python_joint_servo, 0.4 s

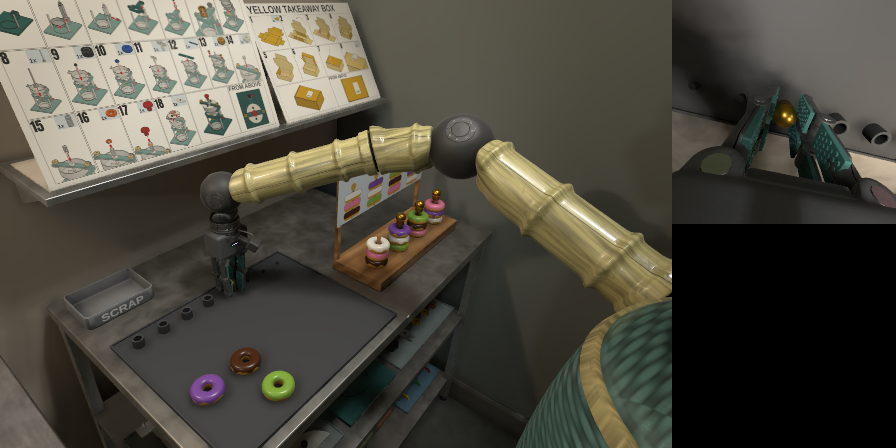R joints 111 -6 56 64 -52 -70 34, 836 226 30, 0 1 -100, -37 93 1, 24. Torso joints 456. Base. Camera 30 417 647, 75 -44 -49, -48 -87 4
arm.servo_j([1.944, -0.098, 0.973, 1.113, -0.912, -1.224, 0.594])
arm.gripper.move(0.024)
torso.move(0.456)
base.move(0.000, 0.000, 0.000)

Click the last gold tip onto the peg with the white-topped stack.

arm.servo_j([1.956, -0.097, 0.976, 1.113, -0.904, -1.233, 0.592])
arm.gripper.move(0.000)
